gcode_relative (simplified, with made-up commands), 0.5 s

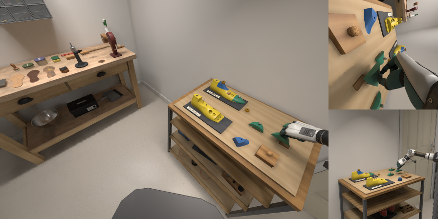R 530 -547 883, 50 -27 -82, 47 88 0, 0, tips 16 36 124, 17 58 125, 7 45 64, -10 41 57, -22 41 51. Base. Head 10 43. Camera 97 7 1425, 68 13 -72, 17 -99 -1

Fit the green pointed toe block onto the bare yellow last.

G91 G1 X23.1 Y71.8 Z21.7 A-0.1 B-0.1 C-19.8 S0.0
M100 (middle) 0.0 0.3 -0.9
M100 (ring) -0.3 1.2 -0.6
